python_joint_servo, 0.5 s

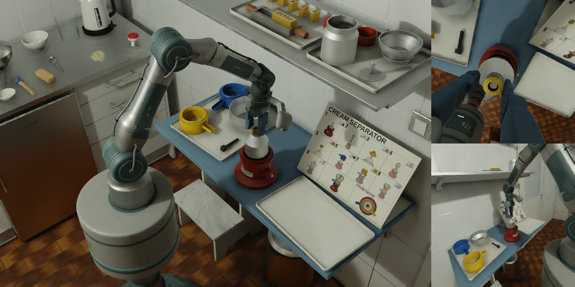R joints 1 24 105 0 50 163, 555 -8 243, 1 0 -100, 29 -96 1, 45. Torso joints 268. Base. Camera -201 -1200 1449, 32 67 -67, 89 -46 -4
arm.servo_j([0.013, 0.427, 1.824, -0.006, 0.881, 2.841])
arm.gripper.move(0.045)
torso.move(0.268)
base.move(0.000, 0.000, 0.000)

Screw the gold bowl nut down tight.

arm.servo_j([-0.004, 0.454, 1.779, 0.006, 0.898, 1.894])
arm.gripper.move(0.043)
